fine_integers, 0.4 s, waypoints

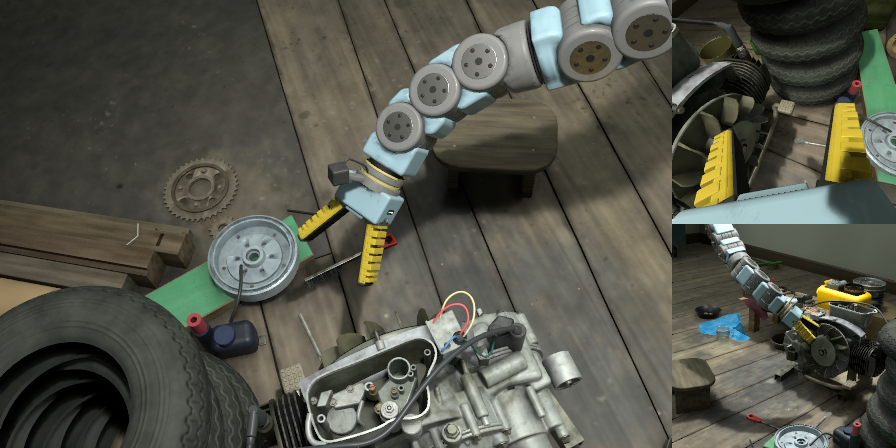R 723 235 329, 49 65 -58, 81 -59 2, 92. Base. Camera 545 706 1213, 17 -51 -84, -98 -11 -14
72333,23485,32896,-22105,-11291,-11530,9189,0,0,0

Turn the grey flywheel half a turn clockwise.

73210,17507,34134,-22054,-11270,-11512,9200,-2,9,3
